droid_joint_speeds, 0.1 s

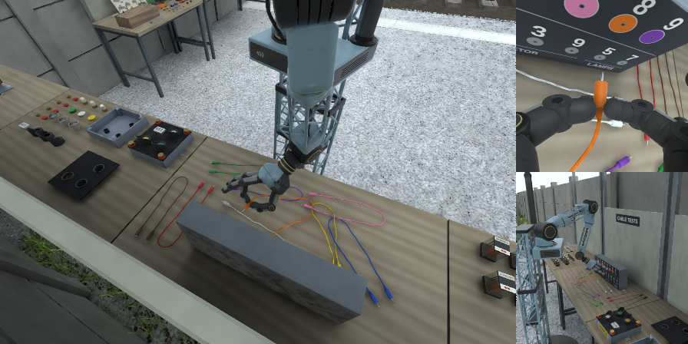R joints -39 67 8 132 54 -67 60, 514 210 144, 73 -24 -64, 19 -83 53, 6, tips 0 -18 158, 30 95 176, 0 12 161, -30 94 176. Torso joints 822. Camera 779 549 855, -43 -46 -78, -70 71 -3

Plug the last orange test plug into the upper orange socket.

[-0.08, -0.01, -0.27, -0.05, -0.17, -0.01, -0.28, 1.00, 0.000, 0.000, 0.000, 0.000, 0.000, 0.000, 0.000, 0.000, 0.000, 0.000, 0.000, 0.000, 0.004]
